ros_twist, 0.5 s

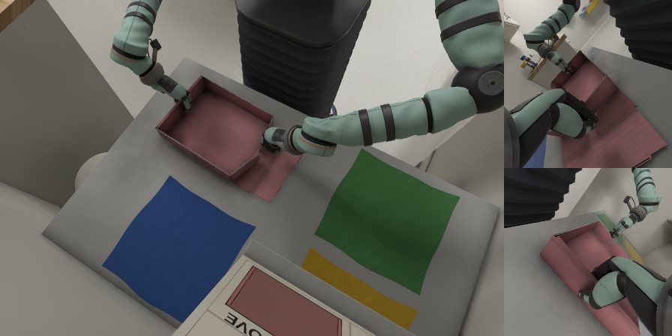R 405 -159 827, 0 1 -100, 0 100 0, 3, tips 12 34 102, 16 50 105, 2 49 105. L 398 137 844, 0 0 -100, -5 100 0, 0, tips 10 -38 102, 19 -41 105, 3 -42 106. Base. Camera 718 282 1598, -30 -21 -93, -51 86 -3

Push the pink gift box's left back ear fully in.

right_twist: {linear: {x: 0.000, y: 0.000, z: 0.000}, angular: {x: 0.00, y: 0.00, z: 0.00}}
right_gripper: {position: 0.000}
right_thumb: {thumb_x: 0.000, thumb_y: 0.000, thumb_z: 0.000}
right_index: {index_x: 0.000, index_y: 0.000, index_z: 0.000}
right_middle: {middle_x: 0.000, middle_y: 0.000, middle_z: 0.000}
left_twist: {linear: {x: 0.131, y: -0.038, z: -0.001}, angular: {x: 0.00, y: -0.01, z: 0.00}}
left_gripper: {position: 0.000}
left_thumb: {thumb_x: 0.000, thumb_y: 0.000, thumb_z: 0.000}
left_index: {index_x: 0.000, index_y: 0.000, index_z: 0.000}
left_middle: {middle_x: 0.000, middle_y: 0.000, middle_z: 0.000}
cmd_vel: {linear: {x: 0.000, y: 0.000}, angular: {z: 0.000}}
